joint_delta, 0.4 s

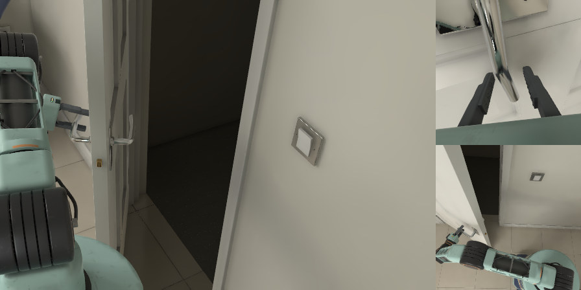R joints 15 74 9 70 105 -91 -122, 578 -312 1012, -42 -87 -28, 13 24 -96, 46. Torso joints 315. Camera -581 129 1970, 61 -48 -64, -54 -83 11

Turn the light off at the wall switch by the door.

R469494515487520464496500
